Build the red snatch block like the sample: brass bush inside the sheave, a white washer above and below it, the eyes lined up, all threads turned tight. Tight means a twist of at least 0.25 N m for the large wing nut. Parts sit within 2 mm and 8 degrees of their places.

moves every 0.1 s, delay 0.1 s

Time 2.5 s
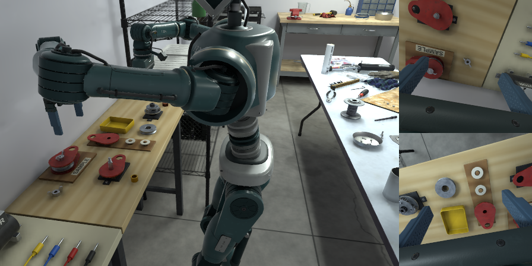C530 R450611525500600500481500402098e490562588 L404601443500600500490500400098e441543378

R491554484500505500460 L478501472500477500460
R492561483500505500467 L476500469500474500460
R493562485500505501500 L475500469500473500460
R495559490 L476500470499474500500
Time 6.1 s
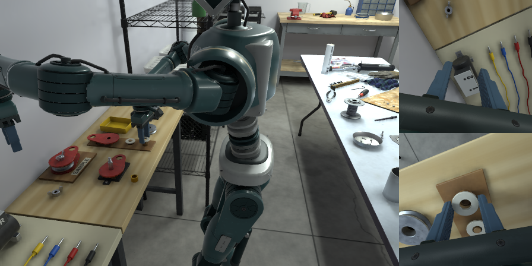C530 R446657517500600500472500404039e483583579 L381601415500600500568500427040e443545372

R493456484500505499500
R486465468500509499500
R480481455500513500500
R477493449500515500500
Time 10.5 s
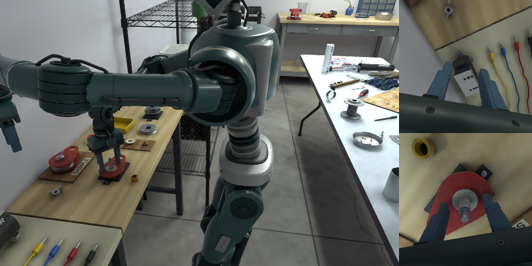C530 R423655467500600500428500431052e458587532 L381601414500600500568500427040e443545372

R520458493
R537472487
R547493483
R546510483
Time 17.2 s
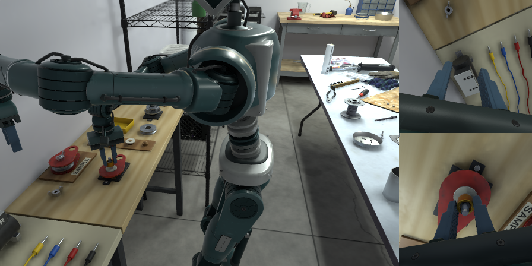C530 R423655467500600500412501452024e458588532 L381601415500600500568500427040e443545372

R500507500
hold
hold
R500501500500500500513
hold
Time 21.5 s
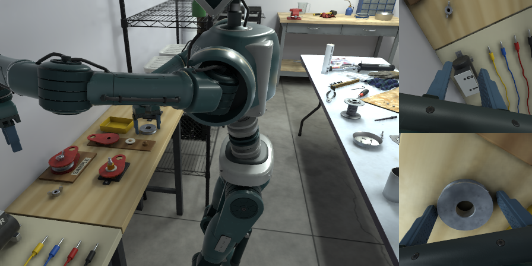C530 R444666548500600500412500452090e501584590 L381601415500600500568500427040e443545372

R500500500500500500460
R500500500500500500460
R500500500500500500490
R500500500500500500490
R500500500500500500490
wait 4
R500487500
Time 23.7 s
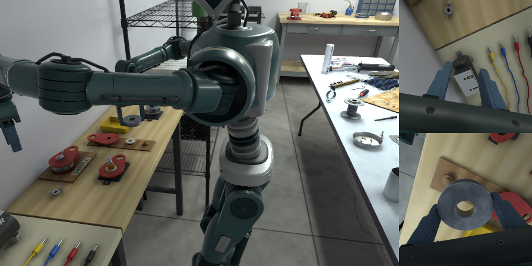C530 R433638509500600500412500452075e472580569 L381601415500600500568500427040e443545372

R485498438
R485498438
R485499440
R487504448
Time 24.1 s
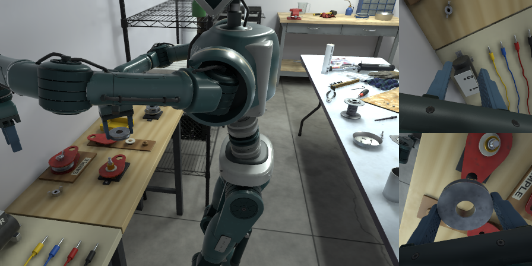C530 R427638483500600501412501452075e459581547 L381601415500600500568500427040e443545372

R489509459
R493515474
R496518487
R499512497
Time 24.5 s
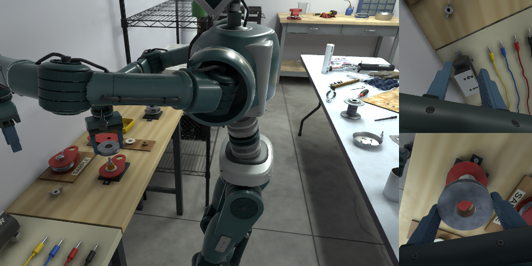C530 R423643468500600501412500452075e457584534 L381601414500600500568500427040e443545372

hold
hold
hold
hold
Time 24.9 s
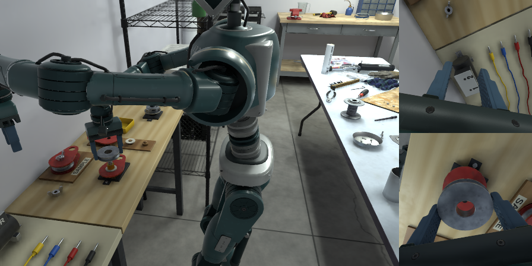C530 R423645467500600500413500452075e457584534 L381601415500600500568500427040e443545372

R500506500
R500513500
R500517500
R500515500
R500512500
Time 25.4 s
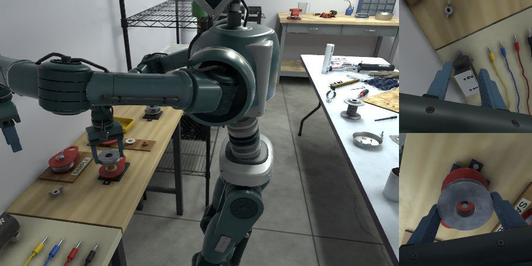C530 R423651467500600500412500452075e458587533 L381601415500600500568500427040e443545372

R500508500
R500507500
R500508500
R500509500
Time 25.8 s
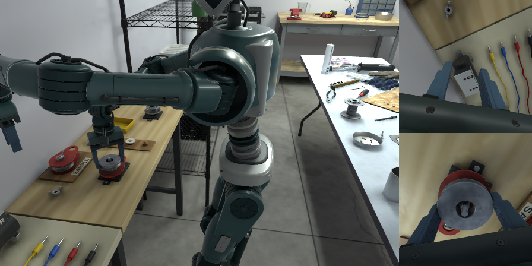C530 R423655467500600500412500452075e458589532 L381601415500600500568500427040e443545372

R500508500
R500505500
hold
hold
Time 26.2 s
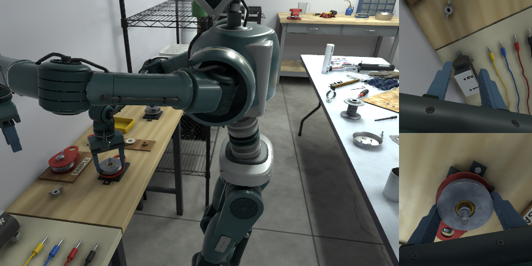C530 R423658467500600500413500452075e459590532 L381601415500600500568500427040e443545372

R500501500500501500513
hold
hold
hold
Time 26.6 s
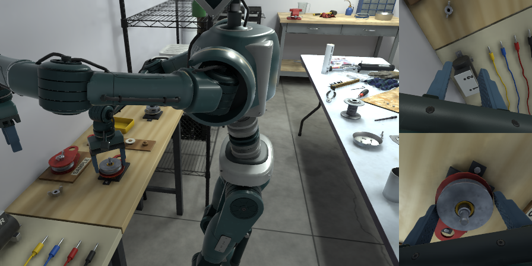C530 R423658467500600500412500452088e459590532 L381601415500600500568500427040e443545372

hold
hold
R501489500
R501475501
R500460503
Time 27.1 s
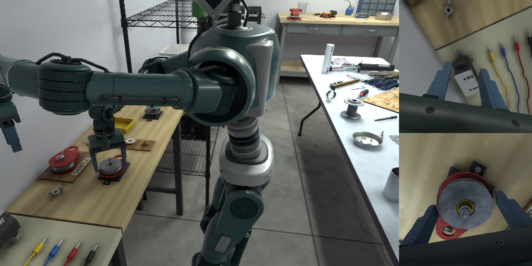C530 R423654468500600500412500452088e458588533 L381601415500600500568500427040e443545372

R501454509500499500468
R503463528500498500500
R506479546500498499500
R507492557500498499500
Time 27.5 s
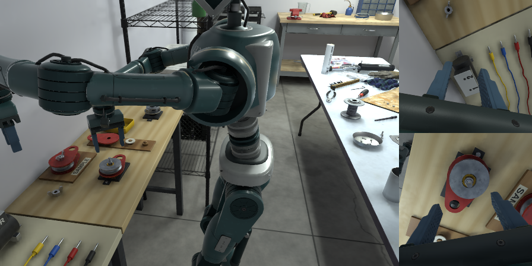C530 R424640475499600500413500451072e457582540 L381601414500600500568500427040e443545372

R507497560500497500500
R507500559500497500500
R507501558500497499500
R508505557500497499500
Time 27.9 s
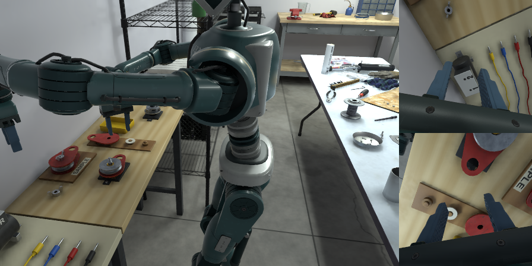C530 R427638500499600500415499447056e466579561 L381601415500600500568500427040e443545372

R507512553
R504526537501499500500
R502538520501499500500
R501536507
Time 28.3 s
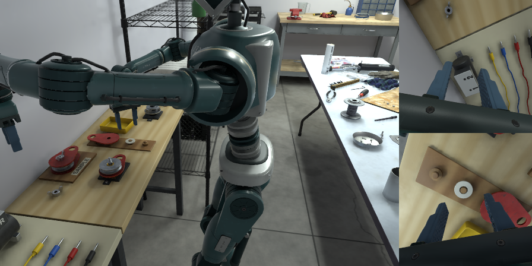C530 R430646518500600500416500445056e477580575 L381601415500600500568500427040e443545372

R500526502
R500514499
hold
hold
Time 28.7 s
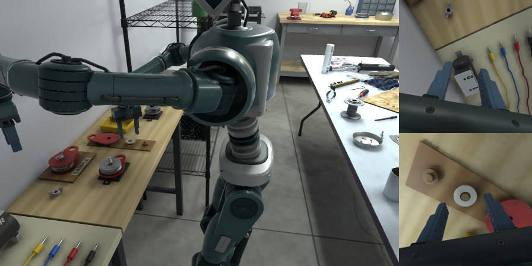C530 R430655519500600500417500445056e478584574 L381601415500600500568500427040e443545372

hold
R500507500
R500514500
R501517500
R500515501
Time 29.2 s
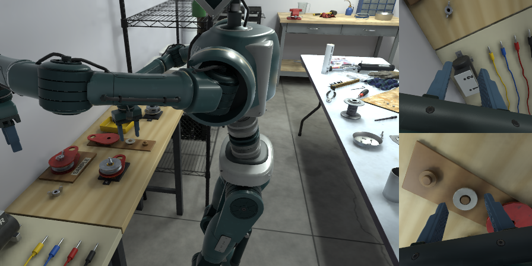C530 R430659519500600500417500445056e478586574 L381601415500600500568500427040e443545372

R500509500
hold
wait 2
R500499500500500500460
R500499500500500500460
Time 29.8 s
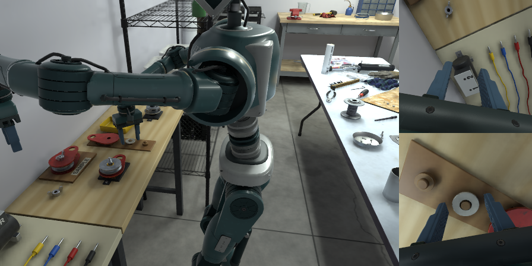C530 R430662519500600500417500445056e478587573 L381601415500600500568500427040e443545372

R500500500500500500460
R500500500500500500460
R500500500500500500461
hold
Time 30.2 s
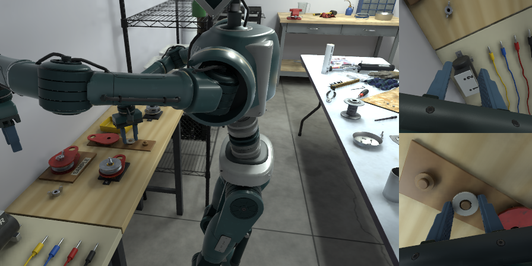C530 R430662519500600500417500445038e478587573 L381601415500600500568500427040e443545372

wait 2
R500487500
R500472500
R499455498
R499447493500499499500
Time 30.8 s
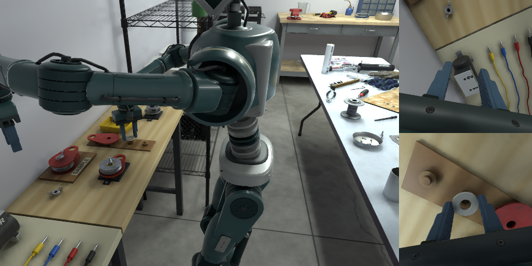C530 R430656519500600500417500445038e478585574 L381601415500600500568500427040e443545372

R497456473500497499500
R494472451500495499500
R493488438501494500500
R492496434500494500500
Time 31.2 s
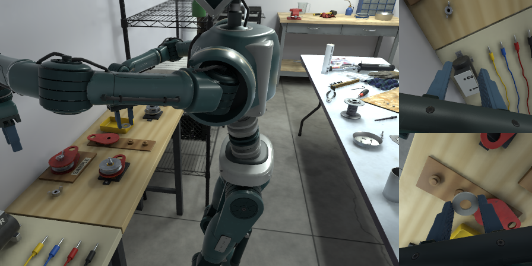C530 R428638505501600500420500441038e468579565 L381601415500600500568500427040e443545372

R492501435500494500500
R492502436499494500500
R493505443499494501500
R494510453500495501500
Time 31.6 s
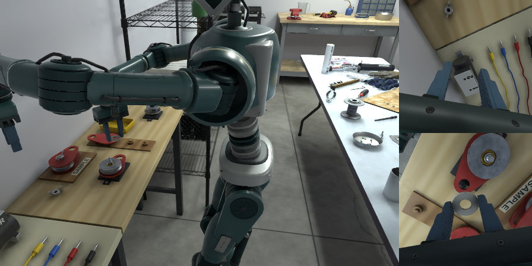C530 R425638482501600500424501435038e459580548 L381601415500600500568500427040e443545372

R496516469
R498519485
R499513496
R500505499499499500500
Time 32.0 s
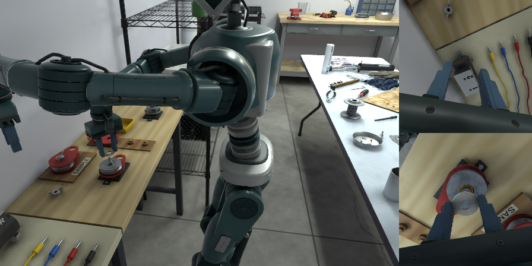C530 R423645467500600501427501431038e457583534 L381601414500600500568500427040e443545372

hold
hold
R500509500
R500517500
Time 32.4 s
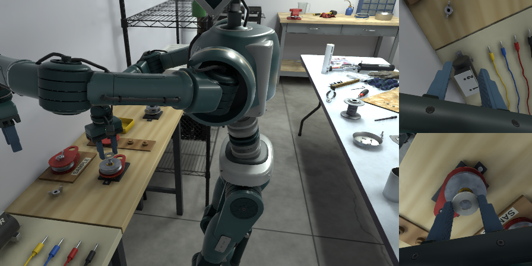C530 R423645467500600500428500431038e457583534 L381601415500600500568500427040e443545372

R500517500
R500511500
R500509500
R500509500
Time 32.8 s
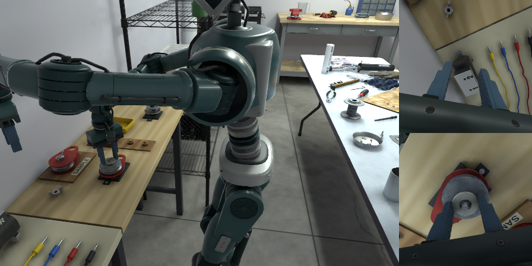C530 R423651467500600500428500431038e457586533 L381601415500600500568500427040e443545372

R500506500
hold
hold
R500501500500500500514
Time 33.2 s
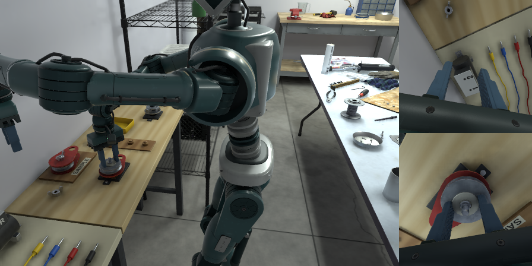C530 R423653467500600500428500431038e458587533 L381601415500600500568500427040e443545372

hold
hold
hold
hold
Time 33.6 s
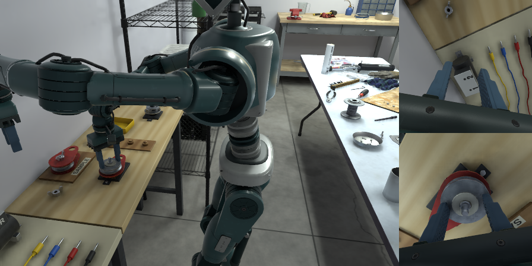C530 R423654467500600500428500431052e458587533 L381601415500600500568500427040e443545372

hold
R500489500
R500476502500500500540
R496465511500498500540
R493463523500495500540
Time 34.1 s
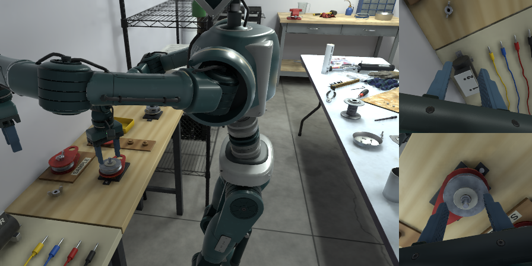C530 R423647468500600500428500430059e457585534 L381601414500600500568500427040e443545372

R488473539500490500540
R484487552500487500500
R482497558500486500500
R483499558500486500500
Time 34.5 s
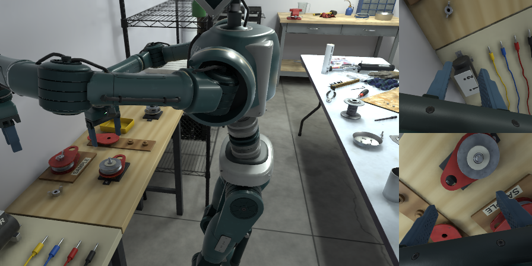C530 R418638485500600500439500421095e458578546 L381601415500600500568500427040e443545372

R483500558501486499500
R482501558501486500500
R483504556500486500500
R484510554500487500500
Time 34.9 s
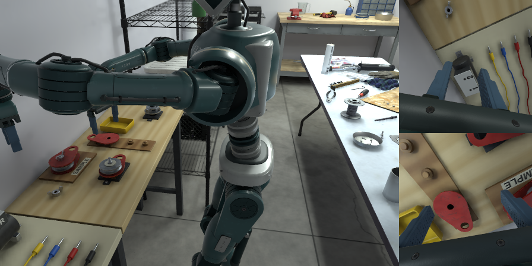C530 R410639513500600500459500409103e465575562 L381601414500600500568500427040e443545372

R488524538501490500500
R493536522501494500500
R498536508
R499525502
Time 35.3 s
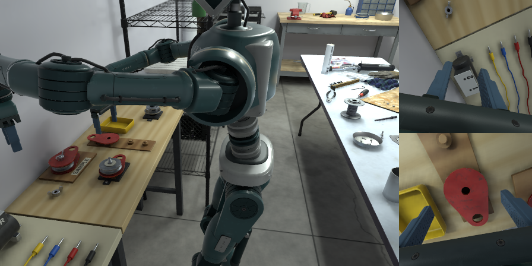C530 R406651524501600500468500405103e468580564 L381601415500600500568500427040e443545372

R500514500
hold
hold
hold
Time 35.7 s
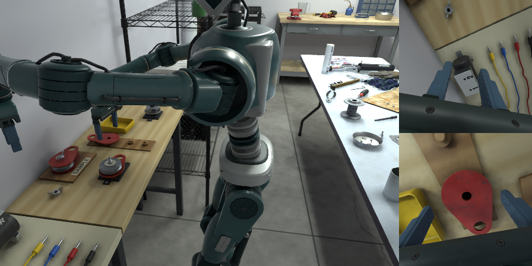C530 R406654524500600500468500405103e468582563 L381601415500600500568500427040e443545372

R500508499
R499517499
R500522499
R500519499
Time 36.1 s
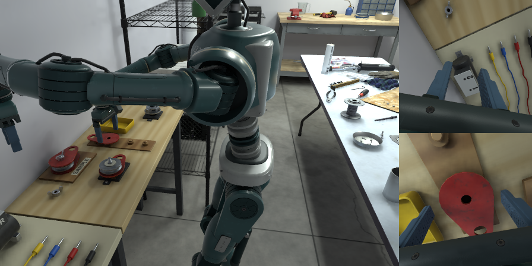C530 R406660524500600500468500405103e468584561 L381601415500600500568500427040e443545372

R500512499
hold
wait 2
R500500500500500500460
R500500500500500500460
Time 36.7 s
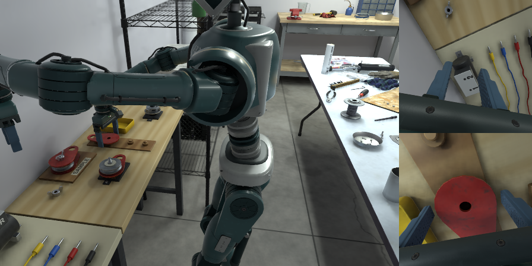C530 R406663523500600500468500405103e467586560 L381601415500600500568500427040e443545372

R500500500500500500460
R500500500500500500460
R500500500500500500460
R500500500500500500490
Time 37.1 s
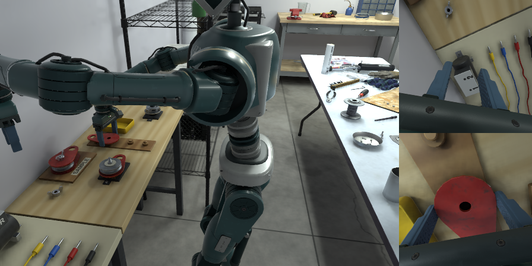C530 R406663523500600500468500405087e467586560 L381601415500600500568500427040e443545372

R500500500500500500490
R500500500500500500490
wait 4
R500487500
R500472500
R499454500
R501444496500503500500
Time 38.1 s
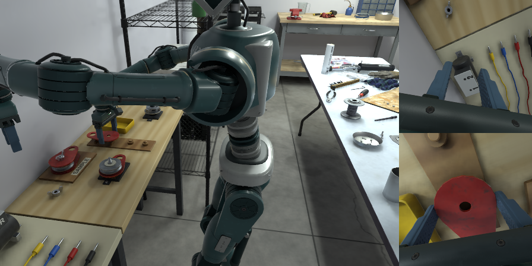C530 R406656523500600500468500405087e468581563 L381601415500600500568500427040e443545372

R505452484500513500500
R509466471500523500500
R512484463500529500500
R512494461500531500500
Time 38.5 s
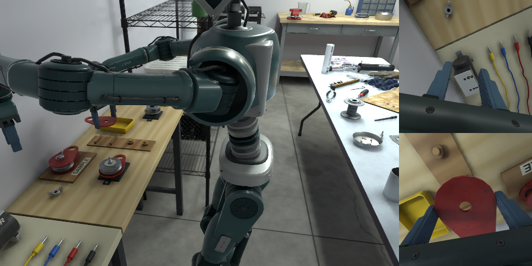C530 R408639517500600500452500412087e466576563 L381601415500600500568500427040e443545372

R512499459499532500500
R512499459499533501500
R512499460499533501500
R512500460500532500500
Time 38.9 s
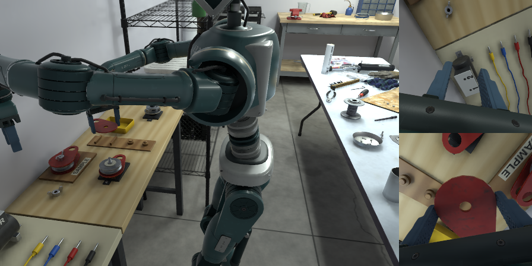C530 R413638501500600500418500443087e463577556 L381601415500600500568500427040e443545372

R513500460500532500500
R512499460500532500500
R512499460499533501500
R512501461499532500500
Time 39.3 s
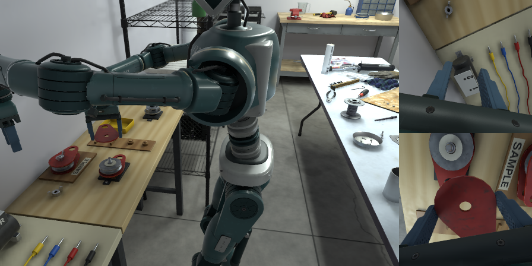C530 R418638484500600500401500486087e459579546 L381601415500600500568500427040e443545372

R512506465500529500500
R509512472500523500500e499514476
R505518483500515500500
R502519492500507500500
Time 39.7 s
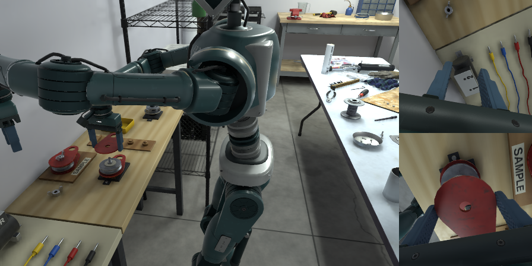C530 R423642468500600500404500529087e457585534 L381601414500600500568500427040e443544372

R501513498
hold
hold
hold
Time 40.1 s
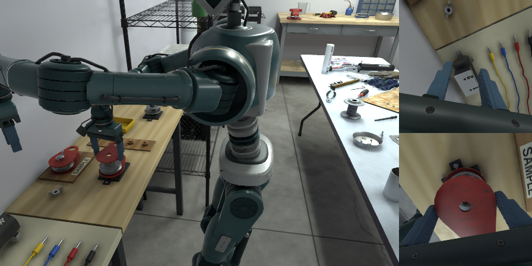C530 R423646467500600500405500532087e458587534 L381601415500600500568500427040e443545372

hold
R499507500
R499515500500501500500
R500516500
R500510500
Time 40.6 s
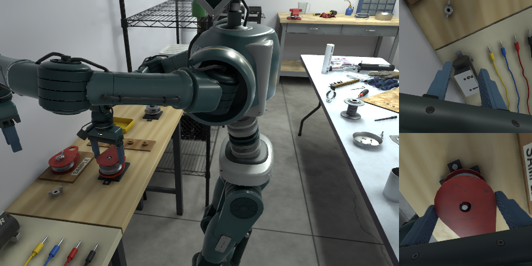C530 R423651467500600500406500533087e458588533 L381601415500600500568500427040e443545372

R501507500
R500506500
hold
hold
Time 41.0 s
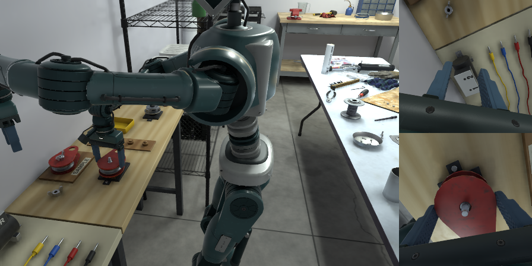C530 R423654467500600500406501533087e459590533 L381601415500600500568500427040e443545372

R500500500
hold
R500501500500500500513
hold
hold
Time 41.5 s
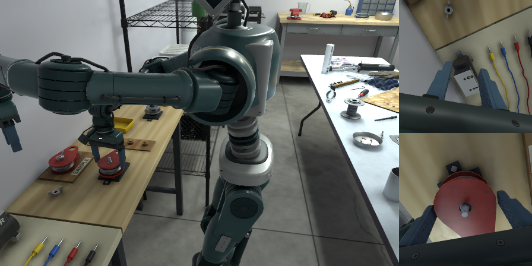C530 R423654467500600500406500533098e459590533 L381601415500600500568500427040e443545372

hold
hold
hold
hold
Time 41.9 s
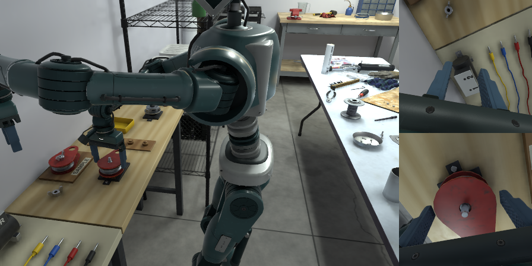C530 R423654467500600500406500533100e459590533 L381601415500600500568500427040e443545372

R500487500 L501510507
R500473502 L501522516500499500500
R497463512 L502536526
R494462525 L502544532
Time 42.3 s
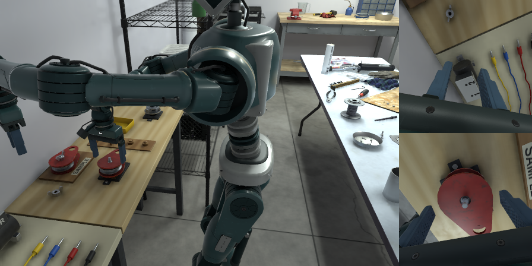C530 R423647468500600500406500533100e458588534 L381607419500600500569500427040e442546374

R491472540 L503550536
R489486550 L503551537
R488495555 L503553535
R488496555 L502553531e490525529
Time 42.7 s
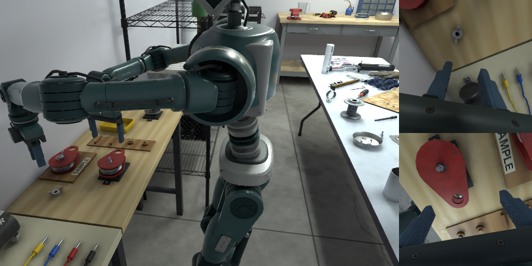C530 R419637485500600500406500533100e459582546 L382628434500600500569500427040e437555383

R487497555 L501553521e493524525
R487497556 L501550511
R487497556 L501541504
R488496555 L500529501
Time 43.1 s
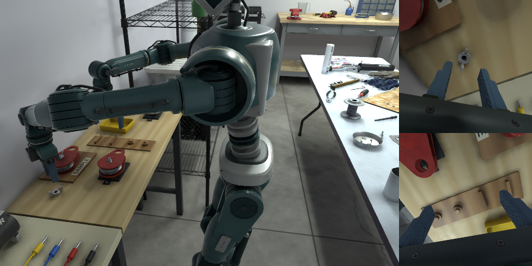C530 R414636509500600499406500533100e466579561 L383650441500600500569500427040e433565393

R488496554 L499514500
R488497555 L500505499
R488497554
R489497551
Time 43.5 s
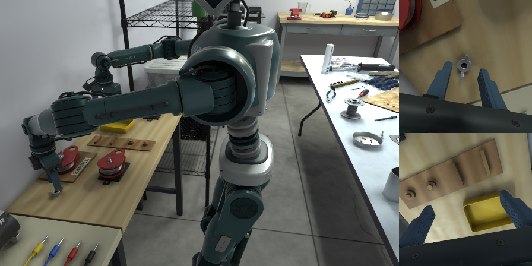C530 R409634532500600499406501533100e472577570 L383655441500600500569500427040e434570395

R491497540
R493498528
R496499514
R499500505
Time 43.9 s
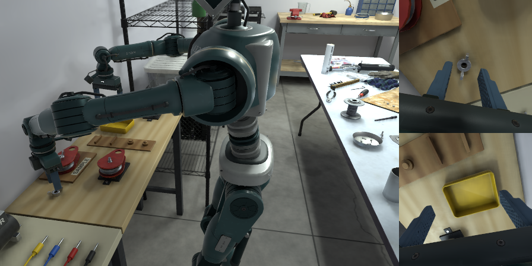C530 R405633547500600499406501533100e475575574 L383655441500600500569500427040e434570395

hold
hold
L498509499
R500500500 L495518499
L497522499
